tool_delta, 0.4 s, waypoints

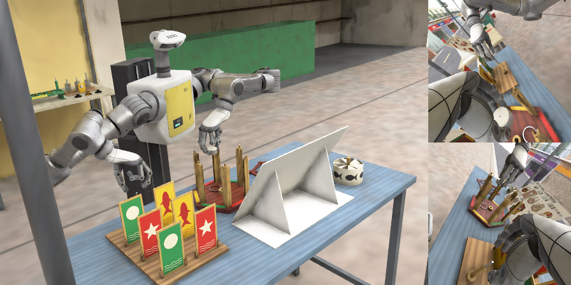R -299 571 1146, 7 100 -1, 95 -6 31, 43, tips 14 22 134, 25 80 135, 6 80 136, -11 44 71. L -48 539 1341, 0 100 0, 70 0 71, 32, tips 14 -24 134, 26 -72 136, 6 -73 136, -11 -41 66. Base. Camera 728, -2 36 93, 100 7 0

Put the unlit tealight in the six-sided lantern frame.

R500500500t500500500i500500500m500500500r500500500 L501502580500499501485t501493499i499503499m500504499r500500500
